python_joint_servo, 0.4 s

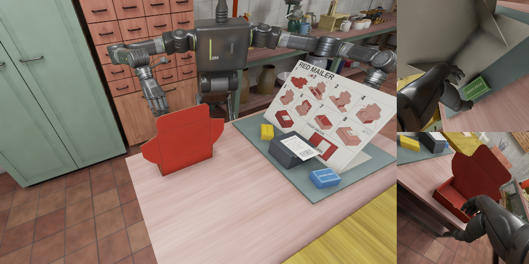R joints 71 79 -58 114 86 -63 5, 450 -324 972, 0 0 -100, 87 49 0, 57, tips 15 10 125, 21 83 126, 4 83 125, -12 84 121, -27 85 109. L joints 81 64 -69 61 109 -81 -79, 522 480 925, 8 14 -99, -33 94 11, 66, tips 15 -6 124, 23 -88 125, 6 -87 125, -10 -40 66, -21 -39 60. Torso joints 259. Base. Camera 1193 -201 1430, -78 3 -62, 8 100 -4
right.servo_j([1.240, 1.372, -1.020, 1.993, 1.509, -1.101, 0.095])
right.gripper.move(0.057)
right.move_thumb(0.015, 0.010, 0.125)
right.move_index(0.021, 0.083, 0.126)
right.move_middle(0.004, 0.083, 0.125)
right.move_ring(-0.012, 0.084, 0.121)
right.move_little(-0.027, 0.085, 0.109)
left.servo_j([1.414, 1.121, -1.211, 1.061, 1.905, -1.421, -1.379])
left.gripper.move(0.066)
left.move_thumb(0.015, -0.006, 0.124)
left.move_index(0.023, -0.088, 0.125)
left.move_middle(0.006, -0.087, 0.125)
left.move_ring(-0.010, -0.040, 0.066)
left.move_little(-0.021, -0.039, 0.060)
torso.move(0.259)
base.move(0.000, 0.000, 0.000)

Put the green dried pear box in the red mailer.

right.move_little(-0.028, 0.084, 0.110)
left.servo_j([1.332, 1.110, -1.206, 1.045, 1.914, -1.351, -1.424])
left.move_index(0.023, -0.087, 0.125)
